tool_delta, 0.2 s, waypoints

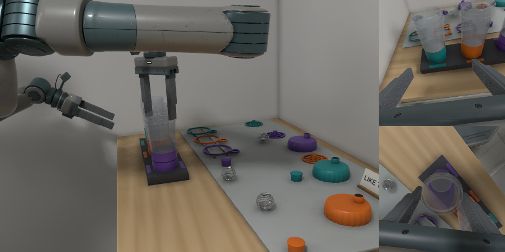R -102 235 1020, 0 100 0, -77 0 64, 85. L -302 295 1235, 85 50 17, 19 0 -98, 128. Base. Camera 427, -2 26 96, 100 7 0

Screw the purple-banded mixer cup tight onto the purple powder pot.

R499501504500500540490 L500500500 B500500500
